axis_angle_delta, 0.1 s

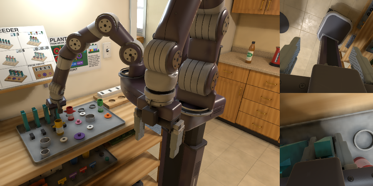R 367 -541 931, 5 -46 -89, -99 -11 0, 33. L 280 256 1214, -1 0 -100, 29 -96 0, 94. Base. Camera 551 548 1538, -54 -73 -42, -81 58 3

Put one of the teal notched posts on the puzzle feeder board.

right position: 0.0 0.0 0.0; rotation: 0.57 -0.82 -0.01 0.5; gripper: 0.0
left position: 0.0 0.0 0.0
base: 0.0 0.0 0.0
